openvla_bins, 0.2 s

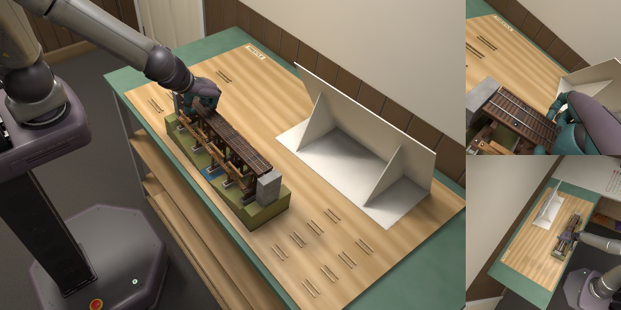R -84 -122 1047, -1 67 74, 81 -43 40, 25, tips 16 20 106, 16 74 107, 7 45 62, -10 43 56, -22 41 51. Base. Camera 861, 0 -67 -74

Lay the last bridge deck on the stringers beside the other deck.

128 128 128 128 128 128 64 127 123 130 127 133 129 128 128 128 128 128 128 128 128 128 128 128 128
